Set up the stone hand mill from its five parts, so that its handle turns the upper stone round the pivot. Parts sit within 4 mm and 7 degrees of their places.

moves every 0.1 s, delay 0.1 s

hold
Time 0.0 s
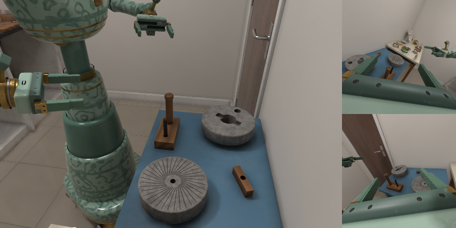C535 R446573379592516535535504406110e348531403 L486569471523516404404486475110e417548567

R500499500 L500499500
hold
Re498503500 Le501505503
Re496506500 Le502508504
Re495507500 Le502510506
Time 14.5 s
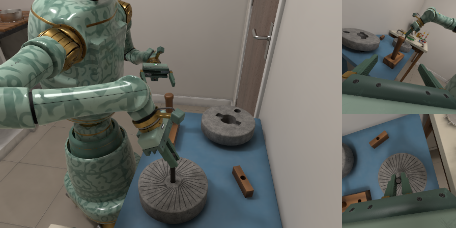C535 R502620362543590491480500402013e411561342 L487620471522517404405483475110e437627583

R500510500
R500509500
R499510500
R499509500
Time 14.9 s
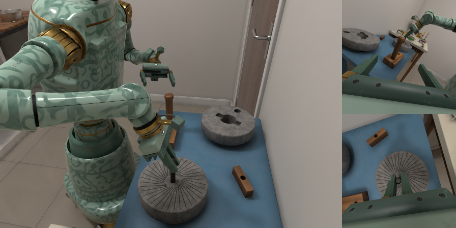C535 R502625361543590491480500402013e412560342 L487620471522517404405483475110e437627583

R500506500
R500503501
hold
hold
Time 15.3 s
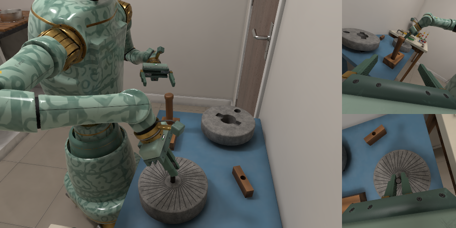C535 R502628361543590491480500402013e412560342 L487620471522517404405483475110e437627583

hold
R500500500500500500511
hold
hold
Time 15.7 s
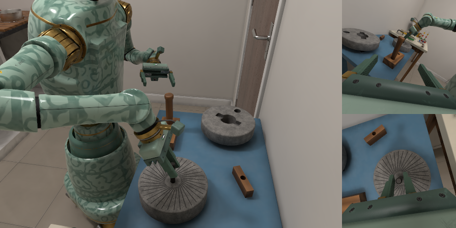C535 R502628362543590491480499402024e413560342 L487620471522517404405483475110e437627583

hold
hold
hold
Re501497499
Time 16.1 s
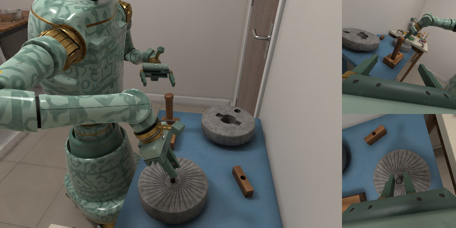C535 R502628361543590491480500402024e413560342 L487620471522517404405483475110e437627583

Re502491500 Le500500500
Re503486501
Re505482501 Le500499501
Re508478503
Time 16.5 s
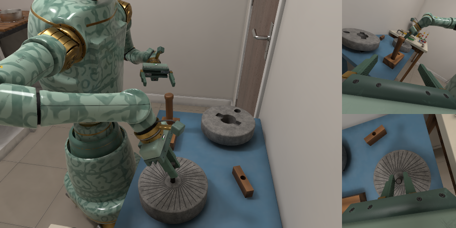C535 R502628362543590491480500402024e414557342 L487620471522516404405483475110e437627583

R498496500e504481503
R495485501e495485503
R493477501500500497500e485487503
R494478501499499492500e478491503
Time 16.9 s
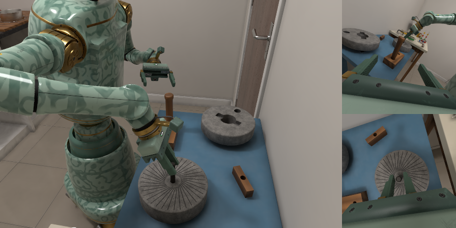C535 R500624362544590491480500402024e414549343 L487620471522517404405483475110e437627583

R497482501497498486500e477490505
R500486502497497483500
R500487503497497482500
R501488503497497482500
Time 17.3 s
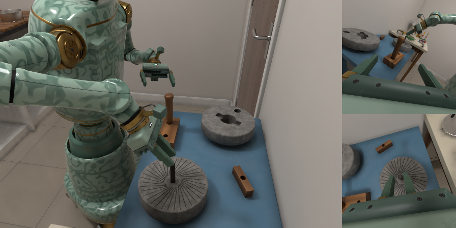C535 R500616363562578490483500401024e405544345 L487620471522517404405483475110e437628583

R502489506498497483500
R503489510500500488500
R508490516502503495500
R517495524504508503500
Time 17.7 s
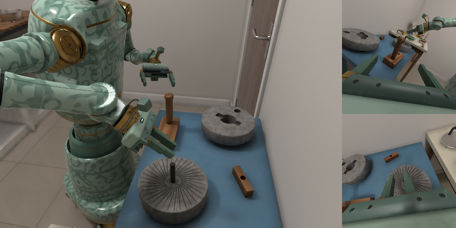C535 R501611366577563490485502401024e398545346 L487620471522517404405483475110e437628583

R523501529506511509500
R524506530507511512500e552596496
R524507532508511512500e566575508
R524505533507509511500e567533511
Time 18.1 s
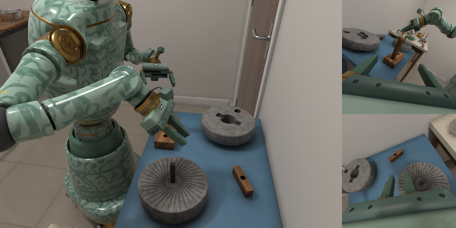C535 R511612378566573486470508405024e413574342 L487620471522517404405483475110e437627583

R522505529505509509500e559505510
R520505525505508508500e551496511
R523506528506509509500e553497517
R527506534507511511500e559494524
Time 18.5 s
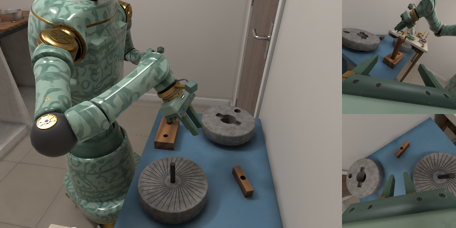C535 R521615391553583484457511410024e439582347 L487620471522517404405483475110e437627583

R530506539508512512500e560488529
R531507541508512513500e557483533
R531506540508512513500e551486538
R531505540508512512500e545492542
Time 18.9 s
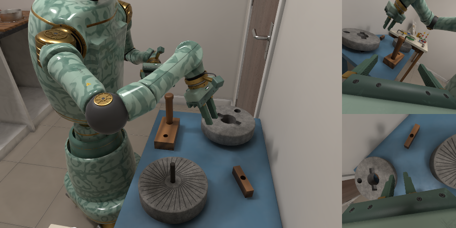C535 R534618408534593486440510421024e464577359 L487620471522517404405483475110e437627583

R531508541508512512500e540492544
R531511540508511512500e536494547
R527515535508511511500e529501546
R519519526508511510500
